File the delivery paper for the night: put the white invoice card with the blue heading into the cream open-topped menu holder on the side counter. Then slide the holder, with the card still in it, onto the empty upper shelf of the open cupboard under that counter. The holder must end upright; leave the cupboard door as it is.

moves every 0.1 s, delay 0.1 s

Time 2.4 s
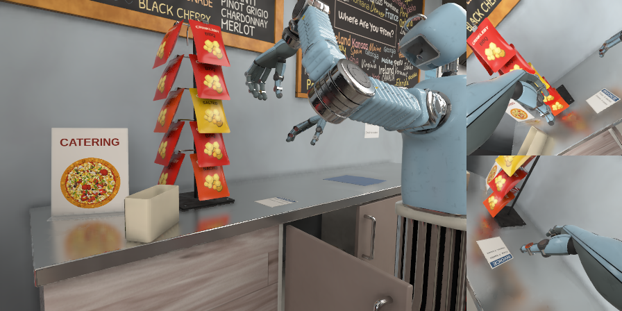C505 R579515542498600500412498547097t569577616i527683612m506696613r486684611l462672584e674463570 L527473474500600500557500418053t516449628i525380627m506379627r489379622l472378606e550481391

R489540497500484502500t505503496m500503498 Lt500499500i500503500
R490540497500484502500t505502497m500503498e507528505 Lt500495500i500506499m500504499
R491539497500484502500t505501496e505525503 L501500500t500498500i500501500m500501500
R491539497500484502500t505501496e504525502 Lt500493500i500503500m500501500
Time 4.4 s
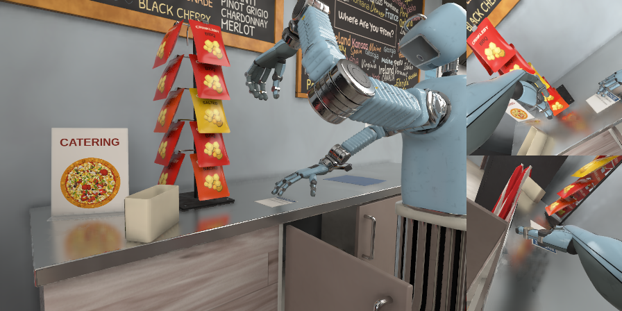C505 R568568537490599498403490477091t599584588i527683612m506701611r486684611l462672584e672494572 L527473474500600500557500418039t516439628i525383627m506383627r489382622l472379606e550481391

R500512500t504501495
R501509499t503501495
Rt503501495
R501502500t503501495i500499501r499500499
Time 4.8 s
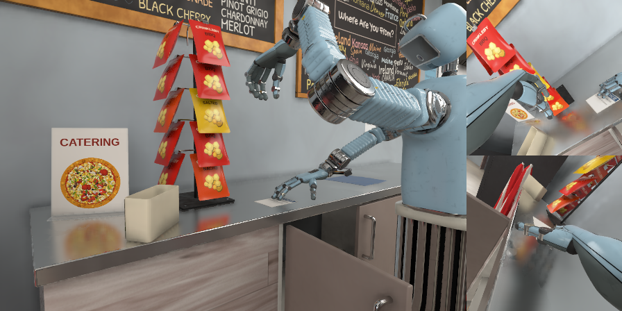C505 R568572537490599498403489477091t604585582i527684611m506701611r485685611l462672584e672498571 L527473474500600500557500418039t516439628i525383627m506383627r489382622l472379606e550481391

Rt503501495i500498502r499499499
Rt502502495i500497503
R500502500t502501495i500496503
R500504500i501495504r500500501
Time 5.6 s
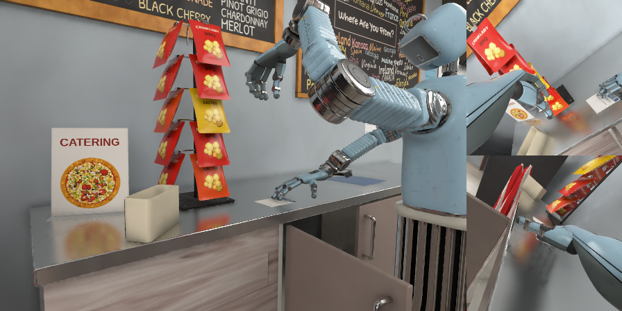C505 R567572537488599497403488477088t607587573i527683612m506701611r485685611l462672584e673500571 L527473474500600500557500418039t516439628i525383627m506383627r489382622l472379606e550481391

Rr501499502
R508503501i499494505 L504505504501502500500
R519502504 L510512509503506499500
R530502506t500499500i499495505r500499500 L517520515505510499500
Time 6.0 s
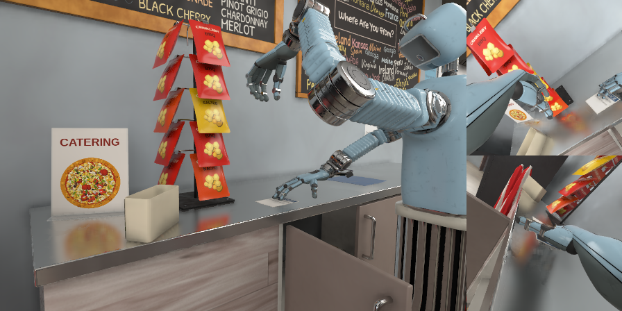C505 R569572537488599497403488477087t607588573i527683612m506701611r486685611l462672584e674500571 L528475475500600501555501417039t516439628i525383627m506382627r489382622l472379606e550482391

R537503508i499496504r499501497 L523527520507512498500
R539503508r498503496 L525531523508514498500
R539503508t500501500i499496503r499501498 L526533525509515498500
R539503508i500496503r500499501 L526533525509516497500
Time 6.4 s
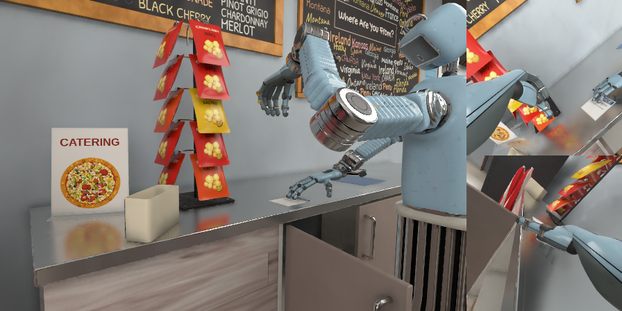C505 R585572541488599497403488478088t607587573i526683612m506701611r484686609l462672584e688498573 L538487484504599511538509408039t516439628i525383627m506382627r489382622l472379606e551494390

R540503508t500501500 L527533524509516497500
R540503508t500499500i501496503r501499502 L527534525509516497500
R539502508t500499500i502496503 L527534525509515498500
R539502508 L526534525509515498500
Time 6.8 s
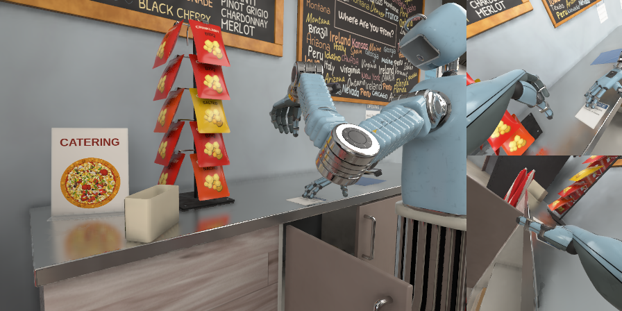C505 R601572544488599498403488477088t607588573i527683612m506701611r485685610l462672584e703495572 L550502496512597522515520403039t516439628i525383627m506382627r489382622l472379606e554511391

R539502508t500501500i501496503 L526535524509514498500
R539502508 L527536521510512499500
R539502508t500501500i499496504 L528537519511511499500
R539502508t500499500i498496504 L529538516512509500500
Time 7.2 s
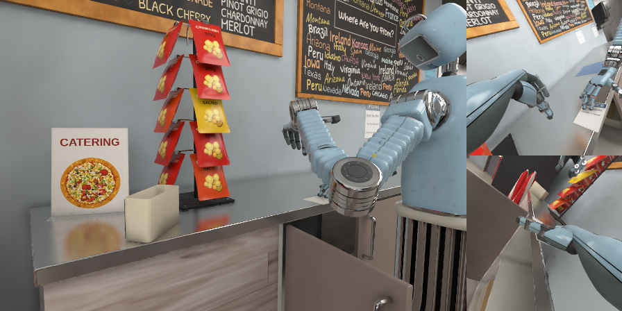C505 R618572548488599498403488477087t607588573i528683612m506701611r485685611l462672584e717488568 L563518507520592533496534406039t516439628i525383627m506382627r489382622l472379606e560528395

R538502507i497496504 L529540513514506500500
R534502506i497495504 L530540510515503500500
R527502505t500501500 L531541507515501501500
R517503504 L531541505515500501500
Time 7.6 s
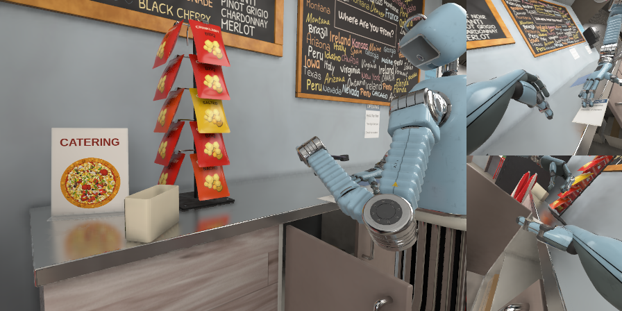C505 R634572551488599498403488477088t607587573i525683612m506701611r485685611l462672584e728479563 L578537513522582553489556418039t516439628i525383627m506382627r489382622l472379606e587550396

R507503502t500501500i502496504 L530542503516498501500
Ri504496503 L530543502516497502500
Rt500499500i505496503 L531542502516497502500e564509512
Ri505496503 L530541503516498502500e546504511
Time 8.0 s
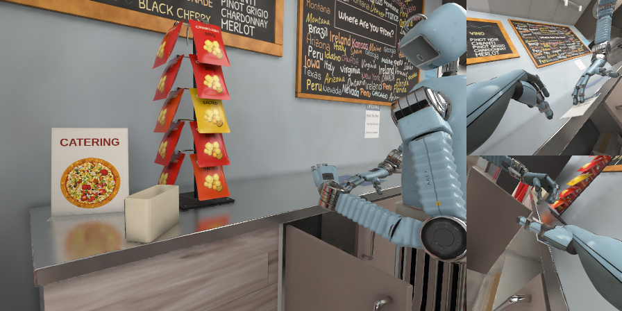C505 R636572552488599497403488477087t607588573i527683612m506701611r486685611l462672584e729479562 L590553515519568571491573433039t516439628i525383627m506382627r489382622l472379606e613556398

Ri504496503 L529540503516498502500e529502511
Rt500501500i502496503r499499500 L523531508512498501500e513503511
Ri499496503 L515518515507498501500e498505511
Rt500501500i497497503r498499500 L508508519e489506509
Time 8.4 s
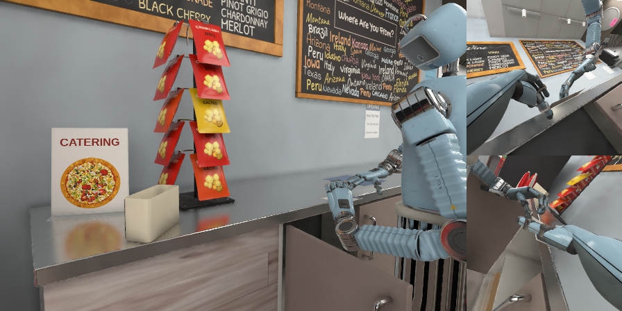C505 R636572552488599497403488478088t607587573i530682612m506701611r485684611l462672584e729479562 L601567519515551585492586450039t516439628i525383627m506382627r489382622l472379606e628558404

Rt500499500i495497503 L504503519e484505506
Ri494497504 L502501513e487503503
Rr501500501 L501499505
Rt500501500r503500501
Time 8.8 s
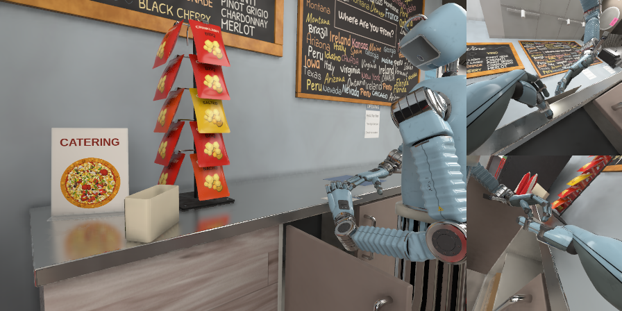C505 R636572551488599497403488477088t607587573i524684612m506701611r484684610l462672584e729479562 L603568526515550585492587451039t516439628i525383627m506382627r489382622l472379606e623560407

Ri500496503r504500501 L499500500
Rt500501500i503497502r504500501 Lt500502499i500501500m500501500r500501500l500501500
Rt500499500i506499500 L501500502i500505500m500505500r500505500l500505500
Ri506499500r500499500 L503500505t500502500
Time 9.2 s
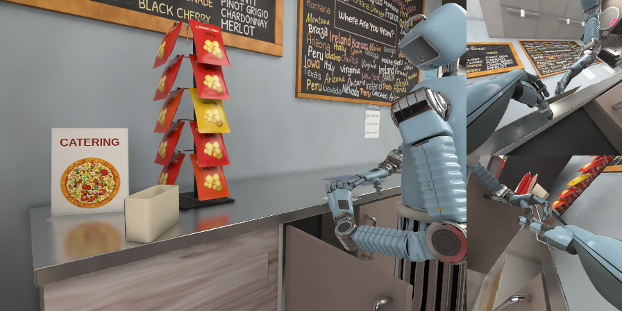C505 R636572551488599497403488477088t607588573i526684612m506701611r488685611l462672584e729479562 L603568526515550585492586450040t516440627i525383627m506383627r489382622l472380606e623560407

Ri506498500r497499499 L503499505i500505500m500505500r500505500l500505500
Rt500501500i503497502r493500498 L502499502t500501500i500505500m500505500r500505500l500505500
Ri498497503r492499499 Li500505500m500505500r500505500l500505500
Rt500501500i494496505r494499501 Li500505500m500505500r500505500l500505500
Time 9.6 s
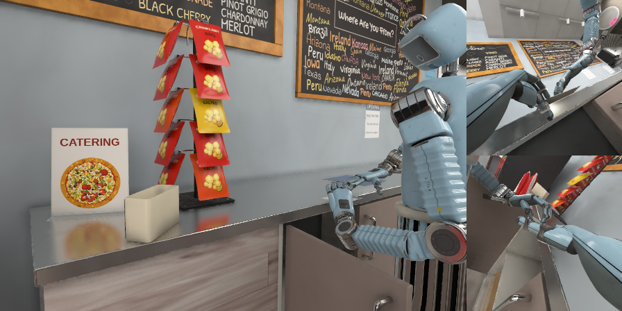C505 R636572552489599497403488477088t607587573i531684610m506701611r483685609l462672584e729479562 L604568527515550585492586450035t516441627i525390627m506390627r489389622l472387606e624560408

Rt500499500i492497504r500499502 Li500505500m500505500r500505500l500505500
Rt500499500i492496504r504500501 Li500505500m500505500r500505500l500505500
Ri493495504r506500501 Li500505500m500505500r500505500l500505500
Rt500501500i497495504r508500501 Li500505500m500505500r500505500l500505500
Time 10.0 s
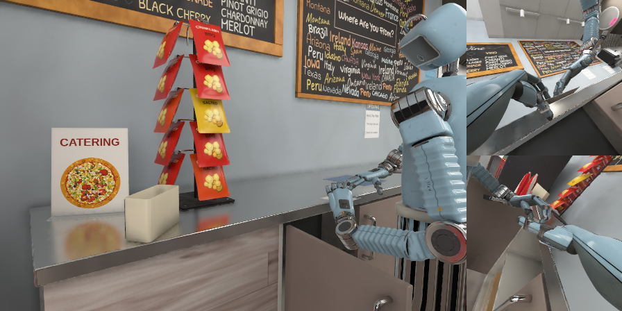C505 R636572551488599497403488477088t607587573i524684611m506701611r483684610l462672584e729479562 L604568527515550585492587451028t516441627i525397627m506396627r489395623l472394606e624560408

Ri501494505r508499502 Li500505500m500505500r500505500l500505500
Rt500501500i506494504 Li500505500m500501500r500505500l500505500
Rt500499500i507495504r500498501 Lt500500499i500501500r500505500
Ri507495503r494498500 Lt500500498i499501499
